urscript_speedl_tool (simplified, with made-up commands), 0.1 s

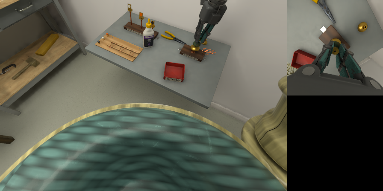R 288 394 541, 0 100 1, 100 0 0, 18. Base. Camera 505, 0 89 46, 100 0 0

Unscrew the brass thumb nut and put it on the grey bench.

speedl(in_tool([0.000, 0.000, 0.000, 0.00, 0.03, -2.00]), a=5)
rq_move(255)
set_base([0.000, 0.000, 0.00])
